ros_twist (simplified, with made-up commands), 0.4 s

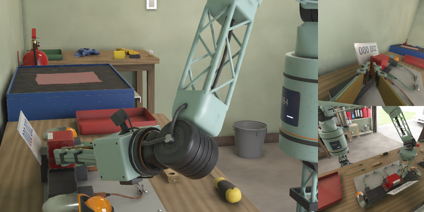R 896 422 87, 60 -76 -25, -79 -62 1, 8. Camera 909 1420 434, -21 -95 -23, -98 22 0

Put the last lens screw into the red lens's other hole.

twist: {linear: {x: 0.000, y: 0.000, z: -0.008}, angular: {x: 0.00, y: 0.00, z: 0.00}}
gripper: {position: 0.006}
